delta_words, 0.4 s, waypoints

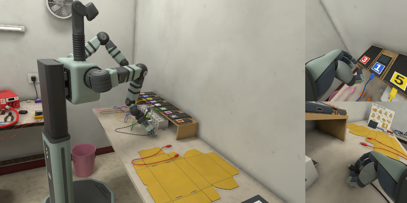R 61 645 1169, 46 85 24, 46 0 -89, 12, tips 15 21 90, 15 55 91, 5 36 58, -8 34 52. L -89 445 1603, 49 87 6, 12 0 -99, 11, tips 14 -23 90, 15 -56 92, 5 -36 62, -8 -34 55. Base. Camera 647, 3 33 94, 100 -8 0

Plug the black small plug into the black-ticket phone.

R left 4 up 9 near 2 tipleft 1 close 1t500501500i499501500m500500503r500500502 L right 0 tipaway 0 close 1t500500500i500500500m500500499r500500500 B500500500
